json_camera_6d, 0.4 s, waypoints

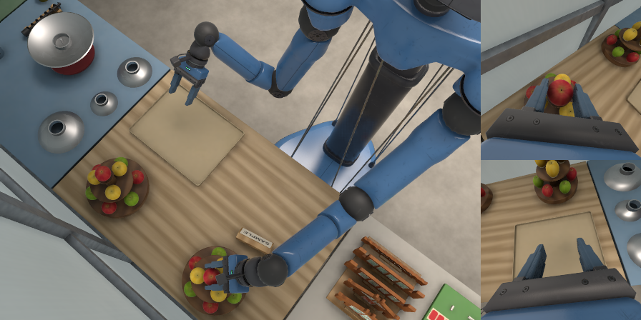R -196 -213 1348, -42 74 53, -78 -59 20, 61. L -81 326 1140, -72 25 65, -4 -94 33, 48. Base. Camera 1373, 0 -33 -94
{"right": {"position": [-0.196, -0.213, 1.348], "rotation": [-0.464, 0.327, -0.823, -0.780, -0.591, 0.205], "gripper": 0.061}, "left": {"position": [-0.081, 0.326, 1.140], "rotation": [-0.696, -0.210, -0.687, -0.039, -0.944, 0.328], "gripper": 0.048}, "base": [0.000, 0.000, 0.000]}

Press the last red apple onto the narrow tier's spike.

{"right": {"position": [-0.195, -0.213, 1.348], "rotation": [-0.457, 0.323, -0.829, -0.784, -0.587, 0.203], "gripper": 0.061}, "left": {"position": [-0.082, 0.327, 1.143], "rotation": [-0.695, -0.215, -0.686, -0.033, -0.944, 0.329], "gripper": 0.061}, "base": [0.000, 0.000, 0.000]}
